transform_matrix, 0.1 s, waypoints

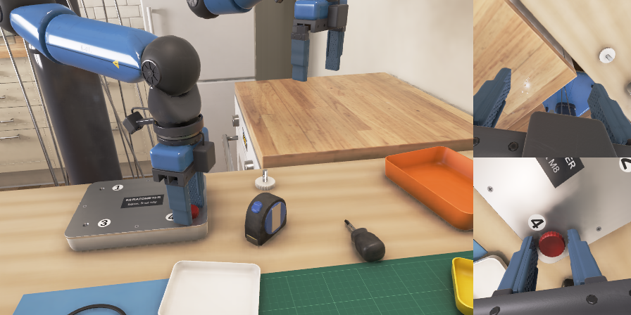R 594 -78 48, 0 0 -100, -49 87 0, 37. L 589 246 206, 0 0 -100, 0 -100 0, 94. Base. Camera 983 -314 371, -67 58 -47, 67 74 -4
right matrix: -0.872 -0.489 0.001 0.594 -0.489 0.872 0.000 -0.078 -0.001 -0.001 -1.000 0.048; gripper: 0.037
left matrix: 1.000 0.000 0.000 0.589 0.000 -1.000 0.000 0.246 0.000 0.000 -1.000 0.206; gripper: 0.094
base: 0.000 0.000 0.000

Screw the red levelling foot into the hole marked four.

right matrix: -0.718 -0.696 0.001 0.593 -0.696 0.718 -0.001 -0.078 0.000 -0.001 -1.000 0.047
